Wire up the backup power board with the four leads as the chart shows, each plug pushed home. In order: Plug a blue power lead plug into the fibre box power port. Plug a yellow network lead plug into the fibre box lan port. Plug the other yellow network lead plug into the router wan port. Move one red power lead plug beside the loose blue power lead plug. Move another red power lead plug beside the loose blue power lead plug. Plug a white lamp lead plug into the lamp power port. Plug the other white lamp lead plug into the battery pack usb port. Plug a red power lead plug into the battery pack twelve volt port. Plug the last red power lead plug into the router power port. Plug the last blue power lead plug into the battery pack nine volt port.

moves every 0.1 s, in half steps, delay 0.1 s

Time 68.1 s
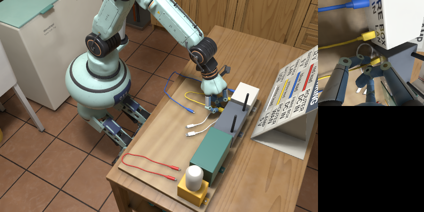C549 R549728440531593478521471407022t500488640i482490595m479513641e468630501

R500500500t500493500m504496501
Rt500493500m503495502
Rt500493500m504496501
Rt500494500m502498502
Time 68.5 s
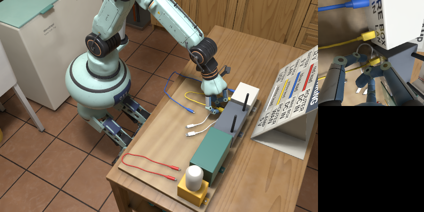C549 R549728440531592478521471407026t500480640i482490595m481512643e468630501

Rt500497499m501499502
Rm499500502
R497498502t500504494i509505516m500499492
R476490514t500504493i530517533m501499487
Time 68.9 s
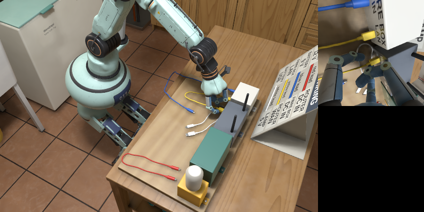C549 R549728440531593478521471407028t500475640i482490595m481511645e468630502

R449478523i530517531
R421464517501500504500
R405458499505500509500i515508509
R400464470507500512500
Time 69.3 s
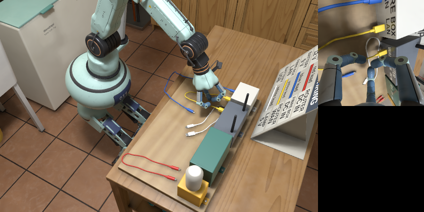C549 R538723443530593478522471407018t500479633i510506628m483510633e460625507

R399474447508500514500
R404484433510500510500
R405490425511498507500
R405496419511498504500
